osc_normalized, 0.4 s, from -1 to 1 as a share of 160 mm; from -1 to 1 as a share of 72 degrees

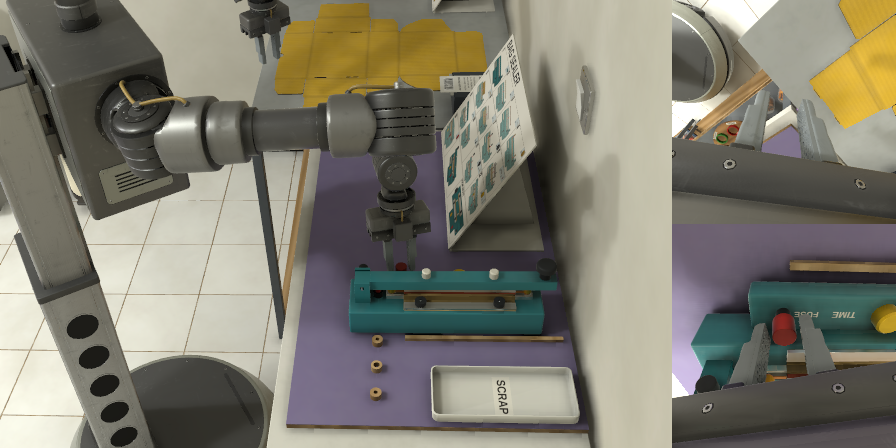R 452 -356 883, -6 -19 -98, 96 -28 0, 30. L 511 342 984, 0 0 -100, 99 11 0, 28. Base. Camera -142 -1332 1973, 33 69 -65, 88 -47 -6

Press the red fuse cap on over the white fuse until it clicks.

[-0.003, -0.010, -0.012, 0.119, -0.036, 0.000, 0.46, 0.000, 0.000, 0.000, 0.000, 0.000, 0.000, 0.48, 0.000, 0.000, 0.000]
